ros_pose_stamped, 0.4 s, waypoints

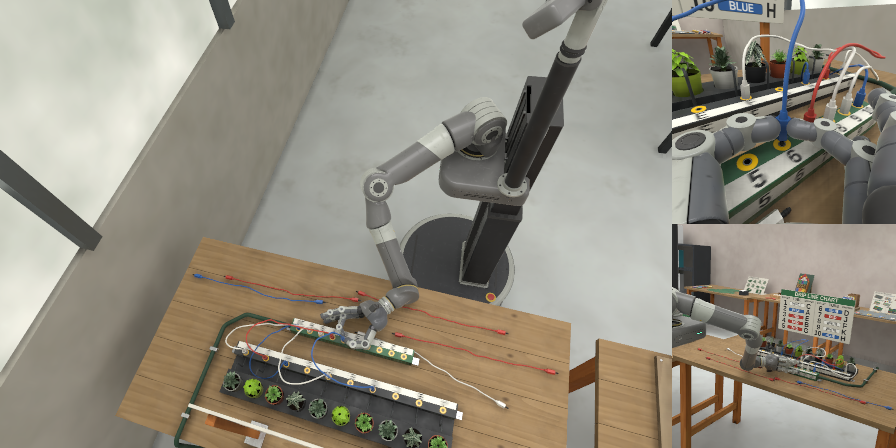R 405 664 67, 67 74 -6, 74 -67 0, 5, tips 0 -16 158, 30 95 176, 0 13 160, -30 95 176. Base. Camera 205 1032 1547, 19 -47 -86, -97 -22 -9
pose: {position: {x: 0.4053, y: 0.6640, z: 0.0665}, orientation: {x: -0.664, y: -0.297, z: -0.627, w: 0.279}}
gripper: {position: 0.0054}
thumb: {thumb_x: 0.0000, thumb_y: -0.0159, thumb_z: 0.1577}
index: {index_x: 0.0303, index_y: 0.0955, index_z: 0.1758}
middle: {middle_x: 0.0000, middle_y: 0.0128, middle_z: 0.1601}
ring: {ring_x: -0.0303, ring_y: 0.0952, ring_z: 0.1761}
base: {forward: 0.0000, left: 0.0000, turn_left: 0.000}

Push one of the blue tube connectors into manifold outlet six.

pose: {position: {x: 0.4053, y: 0.6640, z: 0.0605}, orientation: {x: -0.664, y: -0.298, z: -0.627, w: 0.279}}
gripper: {position: 0.0000}
thumb: {thumb_x: 0.0000, thumb_y: -0.0001, thumb_z: 0.1478}
index: {index_x: 0.0303, index_y: 0.0961, index_z: 0.1759}
middle: {middle_x: 0.0000, middle_y: -0.0133, middle_z: 0.1412}
ring: {ring_x: -0.0303, ring_y: 0.0951, ring_z: 0.1762}
base: {forward: -0.0003, left: 0.0000, turn_left: 0.001}
